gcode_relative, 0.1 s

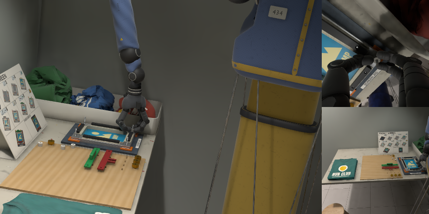R 27 -609 32, -5 4 -100, -78 62 7, 5, tips 0 -15 158, 15 12 160, -15 12 160. Camera 2032 233 803, -90 -33 -28, -38 91 15

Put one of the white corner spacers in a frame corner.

G91 G1 X0.0 Y0.0 Z0.0 A0.0 B0.0 C0.0 S1.1
M100 (thumb) 0.0 -1.0 0.8
